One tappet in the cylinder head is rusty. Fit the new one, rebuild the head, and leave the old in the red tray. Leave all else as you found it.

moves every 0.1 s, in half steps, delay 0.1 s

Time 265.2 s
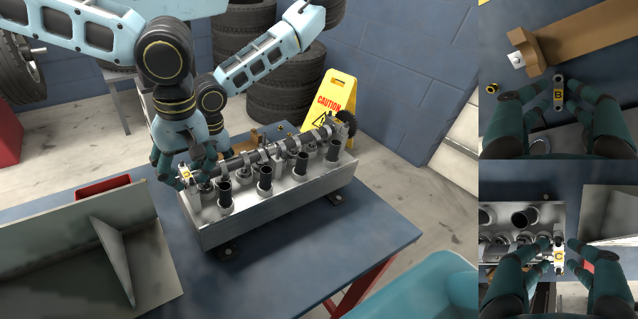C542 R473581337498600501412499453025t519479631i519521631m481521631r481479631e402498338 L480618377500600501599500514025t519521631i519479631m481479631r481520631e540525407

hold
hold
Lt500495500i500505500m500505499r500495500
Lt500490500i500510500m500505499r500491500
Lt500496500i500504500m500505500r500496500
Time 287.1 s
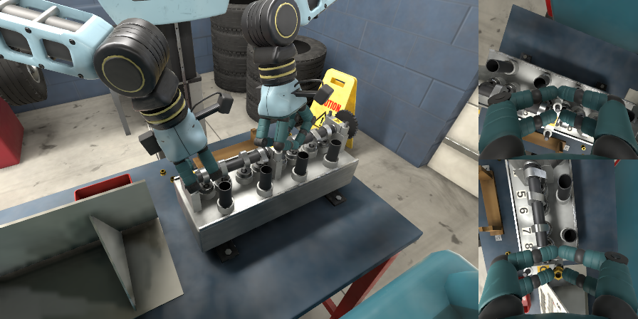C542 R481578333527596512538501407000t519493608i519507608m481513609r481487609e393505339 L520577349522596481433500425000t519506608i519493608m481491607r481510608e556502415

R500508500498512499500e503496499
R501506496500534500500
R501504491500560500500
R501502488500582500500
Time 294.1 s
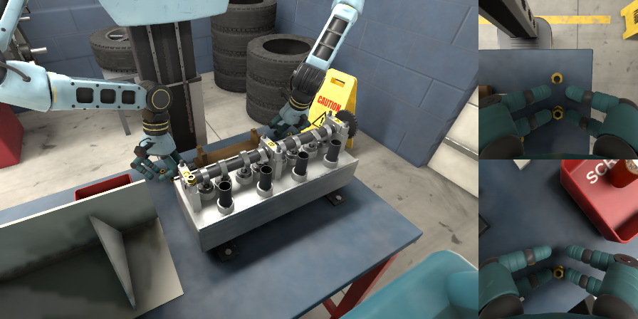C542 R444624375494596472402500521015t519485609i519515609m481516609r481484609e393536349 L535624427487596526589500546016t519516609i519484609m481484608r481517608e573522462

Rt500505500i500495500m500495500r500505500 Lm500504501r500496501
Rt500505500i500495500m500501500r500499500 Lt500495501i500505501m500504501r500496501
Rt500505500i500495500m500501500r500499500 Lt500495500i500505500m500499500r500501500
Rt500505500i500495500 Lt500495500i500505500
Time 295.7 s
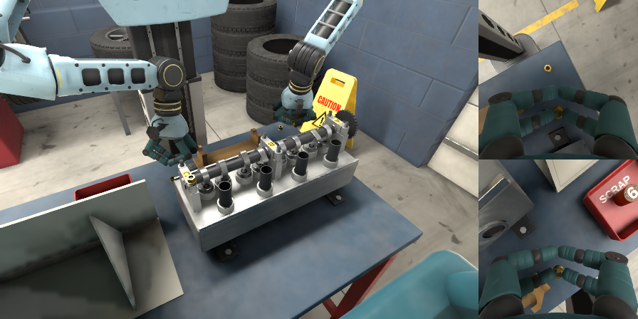C542 R457607372495596471401500517000t519493608i519507608m481513609r481487609e398532346 L537607421502596528600500490000t519507608i519493608m481488609r481513609e574516459

R617396473500490500500 L513398456501632498500t500499500i500501499m500502499r500498499e505456475
R617396473500490500500t500500499i500500499 L513398456502632497500e505452479
R619398474500490500500t500501498i500498498m500496497r500505497 L515400457502632497500e506448494
R620402472498490499500r500505498 L517408449502632497500
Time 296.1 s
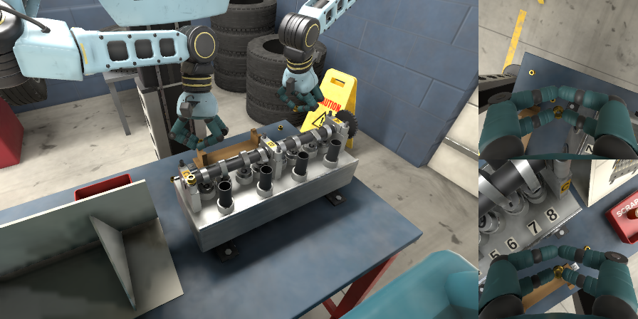C542 R476590367496596471401500512000t519493608i519507608m481512609r481487609e412525343 L540590413521596519567500426000t519507608i519493608m481487609r481513609e575509456

R623408472498490499500m500496498 L521420440501632498500
R625426471499490497500t500500501i500499500m500498499r500503499 L528438427501632498500
R620450472499492497500i500500501 L533454416501632498500
R601478476499494497500i500499500 L536468406499632497500e499476512
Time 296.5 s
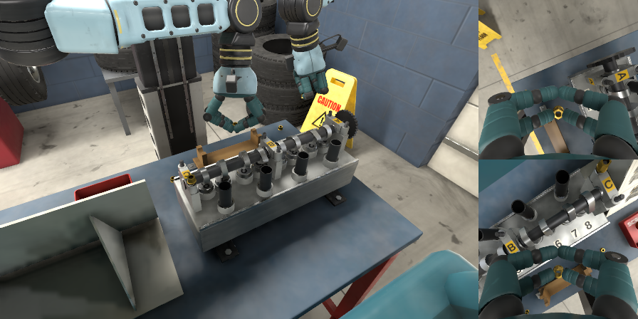C542 R494577362497596471400499507000t519493608i519507607m481512609r481487609e427518345 L543579404528596502509500400000t519506608i519493608m481487609r481513609e576502457

R573500481t500501499i500499499m500496498r500504498 L537474402498632499500
R544510489499496497500i500498498r500504497 L538476400498632499500
R522512493 L538480400498632499500
R509510497i500500499m500497499r500503499 L539486403497626501500
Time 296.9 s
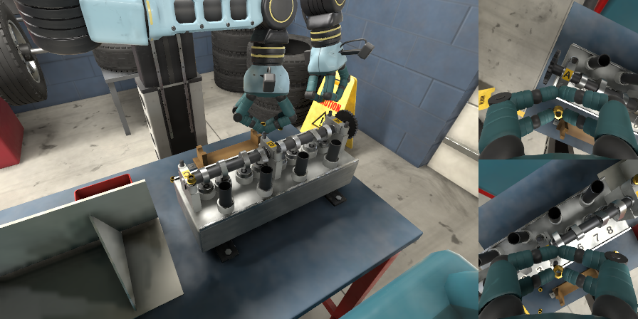C542 R509575359498596471400499504000t519493608i519507608m481513609r481488609e437516349 L550574386521596482432501427000t519506608i519493608m481487609r481513609e576499459

Rr500502499 L537494409497616501500
R498502499498500499500 L530504426496594499500e499496480
Ri500499500m500497498 L520516449496566499500e498500477
Ri500498499m500496497r500504497 L511522469496540499500e497500479
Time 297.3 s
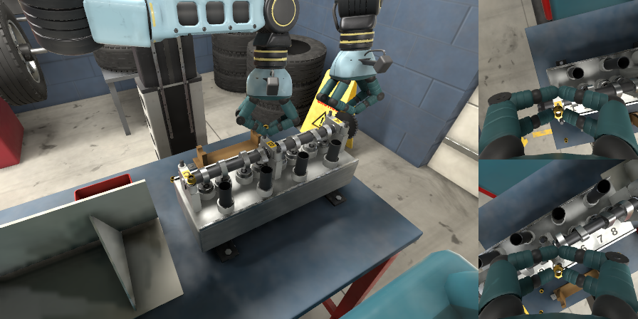C542 R510576358499596471400500503000t519493608i519507608m481513609r481487609e438517350 L556574372506596473402500481000t519506608i519493608m481487609r481513609e576498457

L504518483497522501500e499506487
Ri500498499m500496497 L501512491e500508493
Ri500499500m500498498r500503498 L499504497e499504494
L497502501500502500500
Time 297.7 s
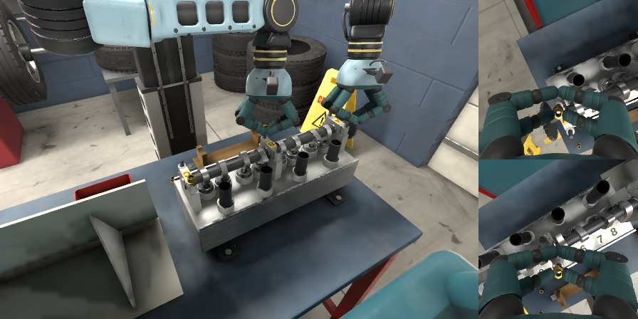C542 R510576358499596471400500503000t519493608i519507608m481512609r481487609e438517350 L557577369502596471400500494000t519506608i519493608m481487609r481513609e575498454

hold
Rm500497499 L497498501
hold
hold
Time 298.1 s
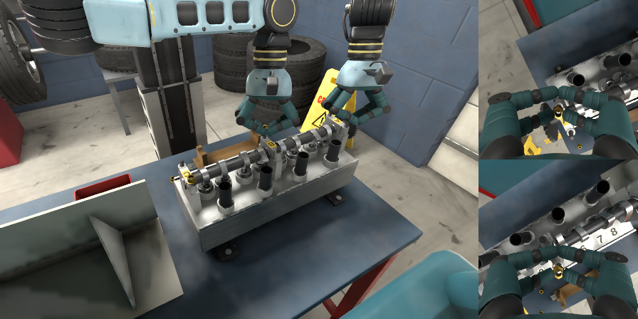C542 R510576358499596471400500503000t519493608i519507608m481513609r481487609e438517350 L557577369501596471400500495000t519506608i519493608m481487609r481513609e575498454

hold
hold
Rm500497498
L494498501
hold
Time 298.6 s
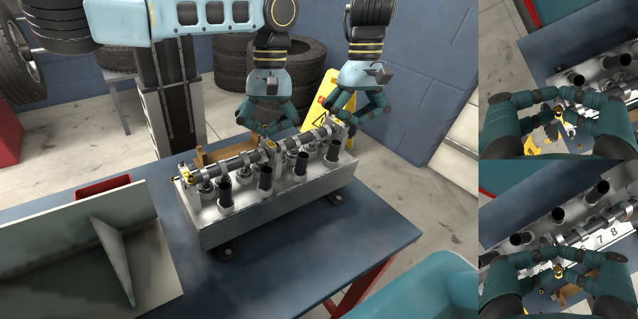C542 R510576358499596471400500503000t519493608i519507608m481513609r481487609e438517350 L557577368501596471400500495000t519506608i519493608m481487609r481513609e575498454

hold
hold
R496500502 L496500502
L497502505
R496502502 L497504505
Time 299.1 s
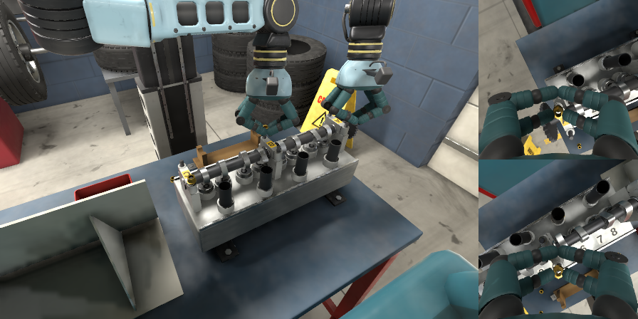C542 R510576358499596471400500503000t519493608i519507608m481513609r481487609e438517350 L557577368501596471400500495000t519506608i519493608m481487609r481513609e575498454

R496504502 L498504503
R496506502 L497504501
R497508501 L497506501
R497508501 L497506501
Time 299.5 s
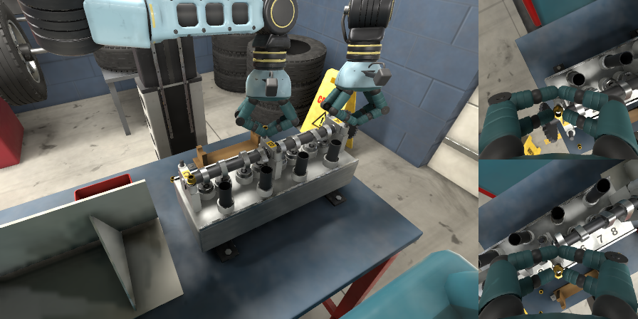C542 R510577359499596471400500503000t519493608i519507608m481513609r481487609e438517350 L557578369501596471400500495000t519506608i519493608m481487609r481513609e575499454

R497508501 L497506501500502500500
R496506502500508500500 L496506499500508500500
R494506501500520500500 L493506500500520500500
R489506502500544500500 L489504502500544500500
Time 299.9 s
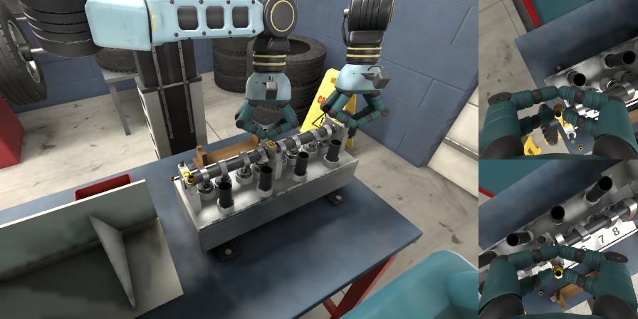C542 R510578359499596471400500504000t519493608i519507608m481513609r481487609e438518350 L557579369501596471400500496000t519506608i519493608m481487609r481513609e575499454

R485504504500570500500 L486504503500568500500
R484502506500586500500 L482502505500586500500
R483500508500590500500 L482502505500590500500
R487500505500566500500 L485498504497568501500
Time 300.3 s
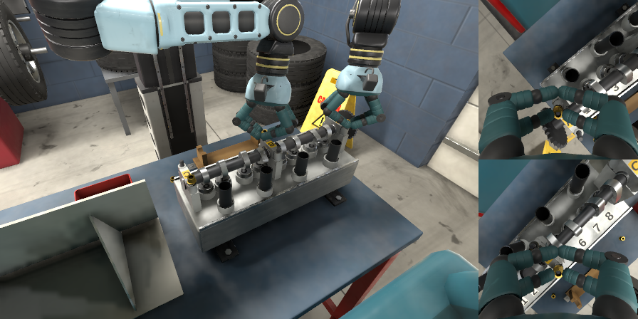C542 R508579359489596473407500536000t519493608i519507608m481513609r481487609e440519352 L555580369492596473404500527000t519506608i519493608m481487609r481513609e575500454

hold
hold
R496498502498504499500 L496498499500504500500
hold
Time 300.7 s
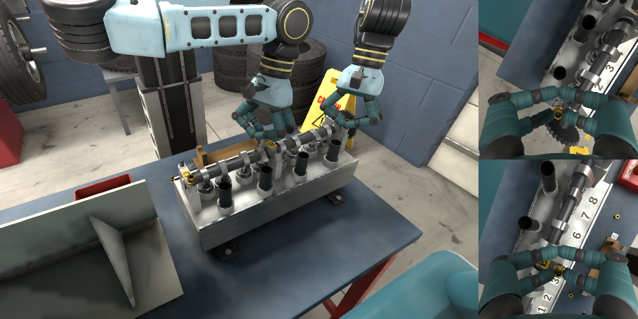C542 R507580360482596477421500561000t519493608i519507608m481513609r481487609e442521354 L553580370484595475416500554000t519506608i519493608m481487609r481513609e575501454

hold
R497498501500500500500
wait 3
Rt500499501i500501500m500498499r500502499 Lt500501500i500499500m500502499r500499499
Rt500493501i500506500m500502499r500498499 Lt500507501i500494501m500498500r500502500
Rt500488501i500512501m500507500r500493500 Lt500512501i500488501m500493500r500506500
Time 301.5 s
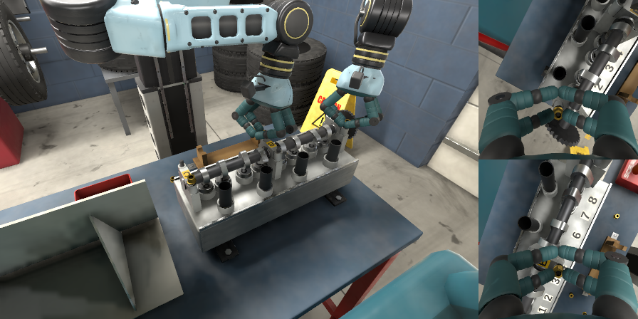C542 R507579360482596477421500561000t519493608i519507608m481513609r481487609e442521354 L553580370484595475416500554000t519507608i519493608m481487609r481513609e575501454

Rt500488501i500513501m500508500r500492500 Lt500513501i500488501m500492500r500507500
Lm500493500r500506500
R496500502t500496500 L498500503t500504500i500495500
Lm500499500
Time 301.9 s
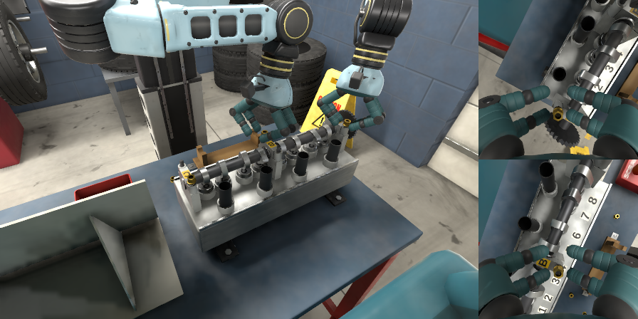C542 R507579360482596477421500561023t519480609i519519609m481520609r481480609e442521354 L553580369484596475416500555022t519520609i519481609m481480609r481519609e575501454

hold
hold
hold
R483476503500488500500t500501500i500499500m500499500r500501500 L492476512501504498500t500499500i500501500m500501500r500499500
R467458509500472500500e472466469 L485456529501510498500
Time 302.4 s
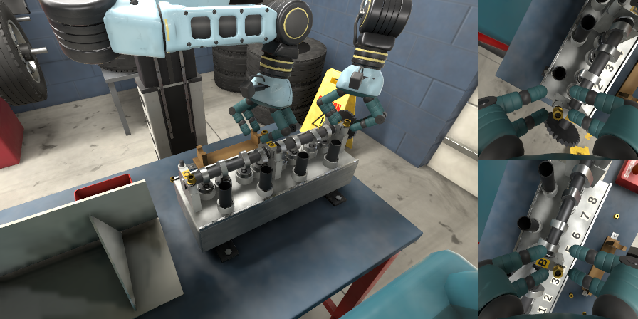C542 R507580360482596477421500561026t519479609i519521609m481521610r481479609e442521354 L553580370484596475416500554026t519521609i519479609m481479609r481521609e575501454

R434466519500440500500e440464450 L470452562500522500500e506484555
R403494526500410500500 L456466598500536500500e501490580
R384534533502386501500 L443490623500546500500
R378566534501374503500 L439512637502552501500
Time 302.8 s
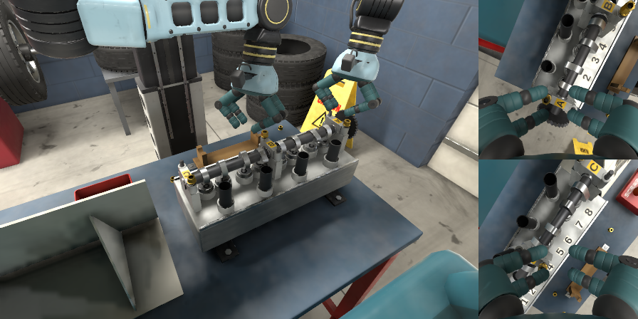C542 R499575362490596472407501538025t519480609i519520609m481521609r481480609e434517348 L550574378482596477422500563024t519520609i519480609m481480609r481520609e576499462

R381586533501368503500 L436540638502554501500
R384596533501368503500 L441564631502556501500
R386598534503366502500 L445588622503556499500
R388598533503368502500 L450604611503556499500
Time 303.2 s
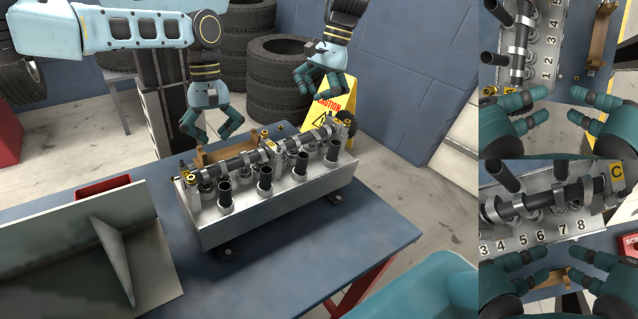C542 R481587366510595471406500467024t519480609i519520609m481520609r481480609e413517341 L540579399476596482443501582024t519520609i519480609m481480609r481520609e574502479

R398604530502368501500 L451614605503556499500
R411608525502370501500e397512513 L455618600502556501500
R433612517503384499500e418534522 L456620598502554501500e501528488
R451610513503406499500e436550527 L458618595502552501500
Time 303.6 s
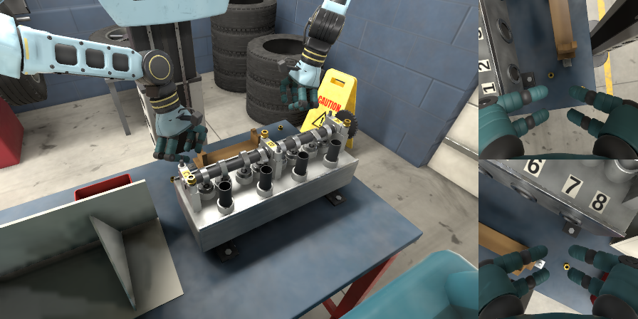C542 R465604372526596486453499412024t519480609i519520609m481520609r481480609e395517341 L532597417472596491472501596024t519520609i519480609m481480609r481520609e573506483

R469592506501438498500e462550525 L464612582502544501500
R483568503500466500500e482540519 L471600565500536500500e502542468
R493542500e495526511 L482580541500522500500
R497524501e501514506 L490558522
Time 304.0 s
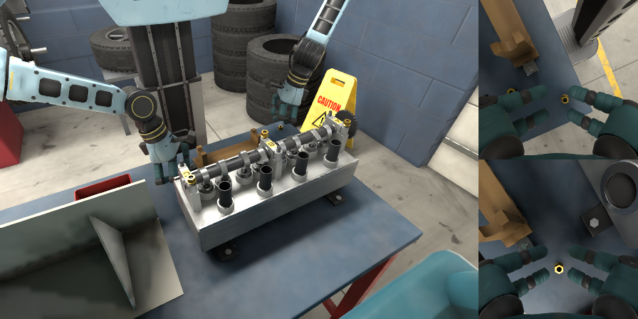C542 R459620373529596499495500400024t519480609i519520609m481520609r481480609e387525345 L527616431470596500498500600024t519520609i519480609m481480609r481520609e573511479

R497512501e502506501 L496536509
L498520503
hold
L497504501
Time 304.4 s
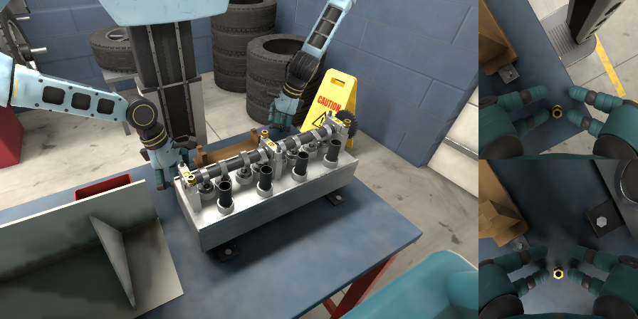C542 R458623373529596499497500400024t519480609i519520609m481520609r481480609e387526345 L526624433470595501503500600024t519520609i519480609m481480609r481520609e573516475

hold
hold
Lr500501501
L499500502500500500500
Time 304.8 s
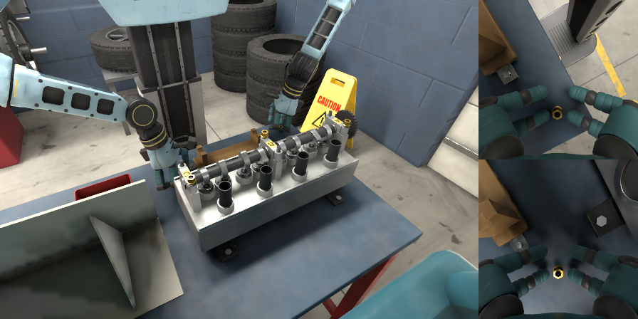C542 R458623373529596499496500400024t519480609i519520609m481520609r481480609e387526345 L526624433471596501503500600024t519520609i519480609m481480608r481520608e573516475

Lm500499501
hold
Lm500499502r500501502
hold
hold
L497502501
hold
R502500501 Lr500502501
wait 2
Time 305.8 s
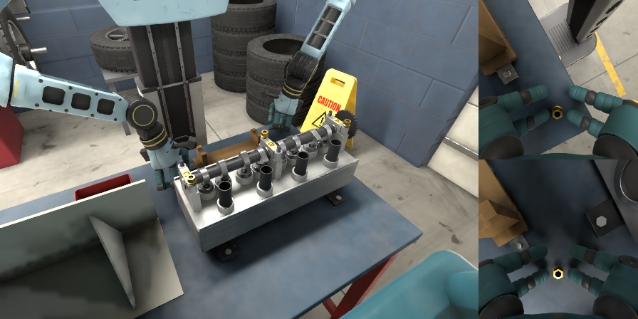C542 R458623373529596499496500400024t519480609i519520609m481520609r481480609e387526345 L526624433471596501503500600024t519520609i519480609m481480609r481520609e573516475

Lm500498502r500502502
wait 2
R499500502t500505500i500495500m500495500r500505500 Lt500495500i500505500m500504501r500496501
Lm500505500r500495500
Rt500505500i500495500m500495500r500505500 Lt500495500i500505500
Rt500505500i500495500m500495500r500505500 L499500502t500495500i500505500m500505500r500495500
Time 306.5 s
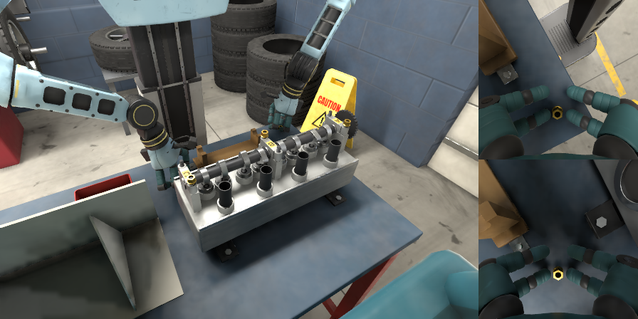C542 R459624373529596499496500400018t519483609i519517609m481517609r481483609e387527345 L525624433471596501503500600017t519517609i519483609m481483609r481517609e573516475

R499490502t500505500i500495500m500495500r500505500 L500488500t500495500i500505500m500504501r500496501
R499476502t500505500i500495500m500495500r500505500 L501472496500498500500t500495500i500505500m500504501r500496501
R498454499t500505500i500495500m500500499r500500499 L504448483500492500500t500495500i500505500m500499500r500501500
R499432497t500505500i500495500m500500499r500499499 L511426469500482500500t500495500i500505500
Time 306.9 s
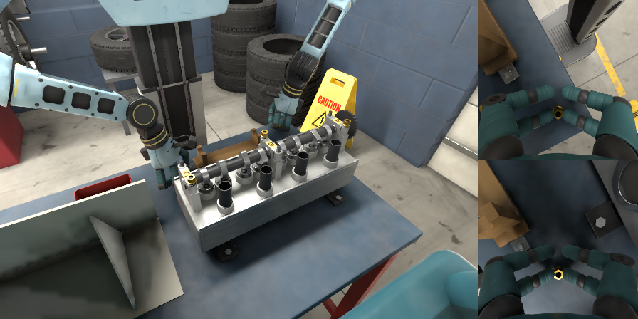C542 R459622373529596499496500400007t519489609i519512609m481513610r481487610e387526345 L526622433471596501503500600006t519511609i519488609m481487610r481513610e573515476

R503406492t500505500i500495500 L520404446500470500500t500495500i500505500m500499499r500501499
R507386486t500502500i500497500r500501500 L528388427500460500500i500505500
R515370474t500500499i500499498m500496498r500504498e477422487 L534376414500454500500t500499498i500502498m500504498r500496498
R521364461500498500500i500499498m500497498e481416489 L536370406500452500500t500499498i500502498m500505498r500495498
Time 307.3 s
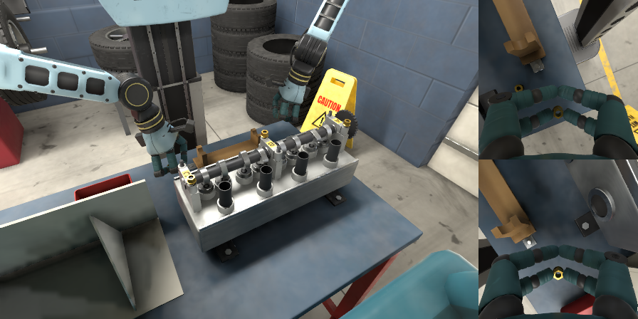C542 R459609372529596499496500400000t519494610i519507610m481514609r481486609e383519344 L529609426471596497489500599000t519506610i519493610m481486609r481515609e573510482

R527366449t500501498i500498498m500496498r500504498e488416492 L538368405499450502500
R535372437t500502499i500497498m500495498r500505498 L538372400499450502500t500498499
R544388421t500503499i500496498 L540384390499450502500m500501500r500499500
R553406408t500501499i500498499m500496498r500503498 L545402379500450500500
